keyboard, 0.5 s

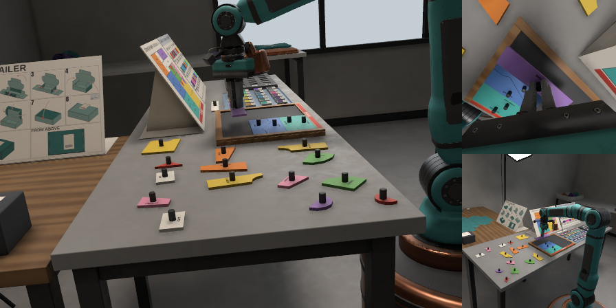R -6 243 1259, 0 100 -1, -85 1 53, 11. Camera 331, -3 30 96, 100 9 0

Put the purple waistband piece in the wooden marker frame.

> a26 f5 w116 x11
